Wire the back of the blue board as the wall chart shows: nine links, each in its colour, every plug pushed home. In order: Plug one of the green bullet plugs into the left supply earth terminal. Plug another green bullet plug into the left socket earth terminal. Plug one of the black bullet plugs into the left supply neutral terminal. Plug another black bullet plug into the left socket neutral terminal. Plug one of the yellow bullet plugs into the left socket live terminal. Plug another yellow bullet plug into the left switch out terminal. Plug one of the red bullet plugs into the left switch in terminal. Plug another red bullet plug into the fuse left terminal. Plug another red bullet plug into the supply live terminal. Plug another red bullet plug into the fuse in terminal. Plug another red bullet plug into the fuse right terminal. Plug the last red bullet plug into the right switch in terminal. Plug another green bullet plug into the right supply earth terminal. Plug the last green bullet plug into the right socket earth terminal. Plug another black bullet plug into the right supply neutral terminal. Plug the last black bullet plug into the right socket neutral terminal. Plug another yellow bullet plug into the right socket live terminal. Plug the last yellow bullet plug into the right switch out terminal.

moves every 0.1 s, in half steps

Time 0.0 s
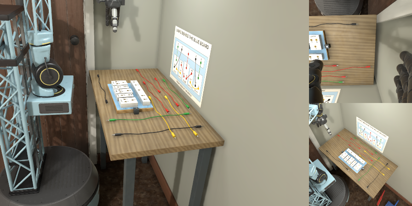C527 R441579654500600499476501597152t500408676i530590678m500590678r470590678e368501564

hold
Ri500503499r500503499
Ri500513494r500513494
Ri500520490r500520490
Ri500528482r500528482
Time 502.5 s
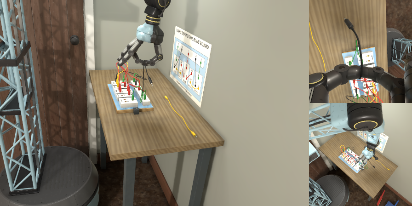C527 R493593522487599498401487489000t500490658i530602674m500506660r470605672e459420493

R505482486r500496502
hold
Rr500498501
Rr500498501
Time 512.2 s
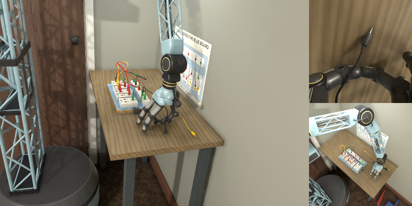C527 R517653501490599496410489458000t500489657i530595676m500506660r470595676e495482550

R497498500t500502503i500509496m500491498r500509496
R496496499501502498500t500475516i500520489m500523514r500517491
R494494498t500464518m500542516r500523486
R494494498500502497500t500460514i500516489m500541512r500518488
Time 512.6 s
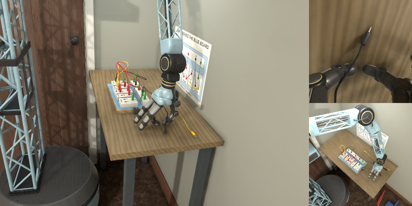C527 R516653501491599496410490459026t500474670i530611668m500522672r470610669e495480549

R494496498500502497500t500470506i500514489m500532506r500515489
R496500499501502498500t500473502
R497502500501502498500t500476499r500504496
R496504499501502498500t500482497
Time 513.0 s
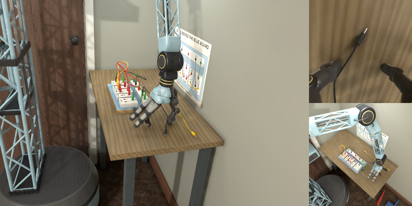C527 R515651501493600497409492460081t500449676i530623658m500553678r470623659e495476545

R494500498t500488497r500503497
R492496497500502500500t500499500r500503497
R494494498501504498500t500505502
R494496498t500508502
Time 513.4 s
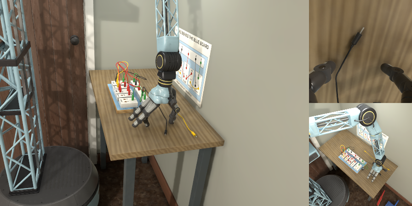C527 R514651500494600498408494461094t500437674i530624657m500554678r470621660e494475543

R494494498501502498500
R496494499501502498500r500503497
R496494499501502498500
R492496497501502498500
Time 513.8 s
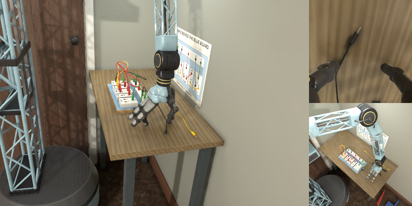C527 R513649500495600499407495463088t500443676i530624657m500554678r470620661e494473540

R492496497500502497500r500503497
R494496498501502496500
R496496499r500503497
R495496496501502498500r500503497
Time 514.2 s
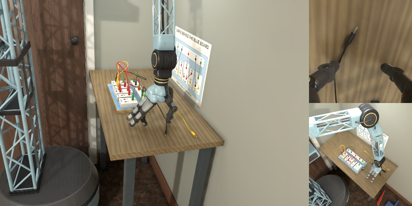C527 R511649500498600499407497464088t500443676i530624657m500554678r470618662e493470535

R494498498501502498500r500506494
R494500498501502498500
R495500496501502498500
R494500498
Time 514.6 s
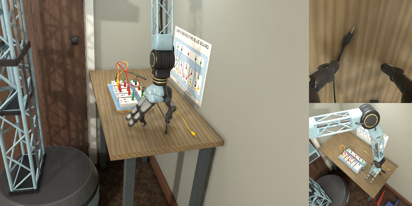C527 R510648499499600500406499465088t500443676i530624657m500554678r470618662e492469532

R494500498
R493500500
R494500498
R494500498
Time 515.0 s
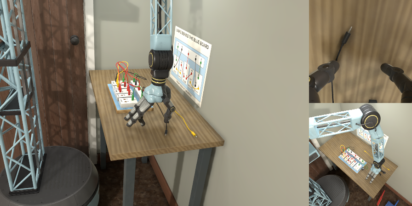C527 R509648499499600500406499465088t500443676i530624657m500554678r470619662e491469530

R494500498
R496500499
hold
hold
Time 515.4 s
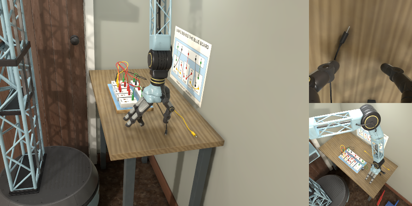C527 R508649498499600500406499465088t500443676i530624657m500554678r470619662e491468529

R498492499t500502500m500498500
R500484500t500506500m500495500
R504476498t500509499m500491498
R508474496t500511494m500489493
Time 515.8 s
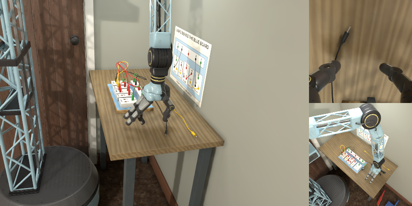C527 R508646498499600500406499465079t500447676i530624657m500550678r470619662e491466529

R505482496497502498500t500512489m500488488
R503494500492504497500t500512485m500489485
R503500500486506495500t500511487m500490488
R506498499483506492500t500509491m500491493
